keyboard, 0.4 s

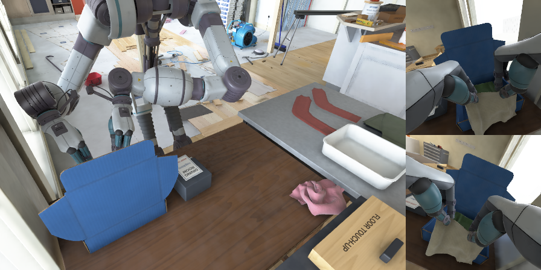R -351 567 565, 26 96 0, 57 -16 -81, 0, tips 21 39 154, 26 59 153, 9 55 84. L -278 566 612, -21 92 -34, -57 17 80, 0, tips 21 -48 155, 24 -68 156, 9 -55 84. Base. Camera 736, 2 61 79, 100 -3 0

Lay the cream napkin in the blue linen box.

R> d15 f19 s22 k3 l2 L> d16 f19 s22 k3 l2 thumb 1 -2 -1 index 1 2 -2 middle 0 0 -2
